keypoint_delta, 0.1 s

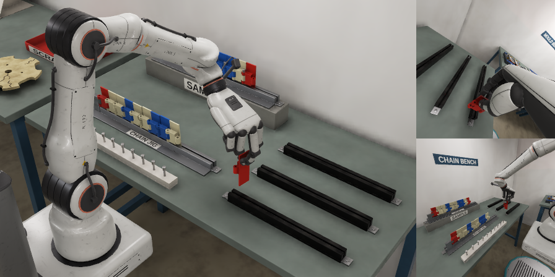R 83 950 1200, 4 100 -6, 66 -7 -75, 0, tips 21 56 176, 34 77 177, 8 77 178, -14 61 79, -31 59 72. Base. Camera 1097, -1 60 80, 100 2 0

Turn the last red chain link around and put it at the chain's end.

R474501526495500502509499506t501511497i499495498m500495498r500500500l501500500 B500500500
